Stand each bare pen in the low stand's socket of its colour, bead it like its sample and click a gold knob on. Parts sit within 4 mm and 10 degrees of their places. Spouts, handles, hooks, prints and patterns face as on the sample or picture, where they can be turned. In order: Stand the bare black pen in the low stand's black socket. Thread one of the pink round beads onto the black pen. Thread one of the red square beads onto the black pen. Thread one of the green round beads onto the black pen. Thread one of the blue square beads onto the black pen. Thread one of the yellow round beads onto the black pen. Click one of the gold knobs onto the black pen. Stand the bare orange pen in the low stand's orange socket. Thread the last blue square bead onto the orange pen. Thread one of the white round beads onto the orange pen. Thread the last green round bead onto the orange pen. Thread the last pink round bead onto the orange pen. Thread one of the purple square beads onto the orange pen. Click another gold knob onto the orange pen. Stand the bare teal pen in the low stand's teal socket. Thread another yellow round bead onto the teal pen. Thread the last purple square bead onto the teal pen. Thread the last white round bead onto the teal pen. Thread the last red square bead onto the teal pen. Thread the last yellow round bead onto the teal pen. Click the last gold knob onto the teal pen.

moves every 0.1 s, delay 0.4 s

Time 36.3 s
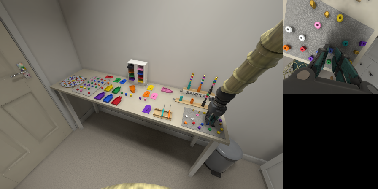C539 R616650372500600501596501473021e591490314

R499509500500502500500
R499517500500504500500
R500517500
R500510500500501500500
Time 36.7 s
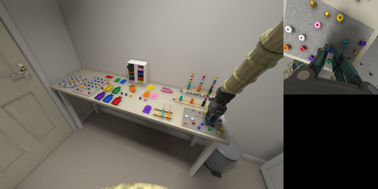C539 R616650372500600501596501473021e591490314

R499504499
R499501500
hold
R500500500500500500480
